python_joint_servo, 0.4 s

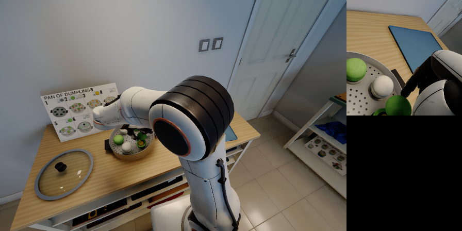R joints -35 12 115 -64 73 96, 533 166 130, 1 -1 -100, 55 -83 2, 28, tips 21 31 176, 22 99 178, 9 62 96, -14 59 86, -30 57 78. Torso joints 528. Base. Camera 19 134 748, 69 -21 -70, -29 -96 0
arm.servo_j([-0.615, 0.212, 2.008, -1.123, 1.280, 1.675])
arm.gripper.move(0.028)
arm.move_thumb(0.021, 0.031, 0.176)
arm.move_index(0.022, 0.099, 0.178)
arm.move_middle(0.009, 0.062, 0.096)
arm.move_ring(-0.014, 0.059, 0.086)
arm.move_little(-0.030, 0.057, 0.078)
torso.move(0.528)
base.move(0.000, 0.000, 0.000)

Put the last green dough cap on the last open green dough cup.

arm.servo_j([-0.646, 0.229, 2.007, -1.109, 1.275, 1.699])
arm.gripper.move(0.013)
arm.move_thumb(0.022, 0.034, 0.176)
arm.move_index(0.022, 0.095, 0.177)
arm.move_ring(-0.015, 0.059, 0.086)
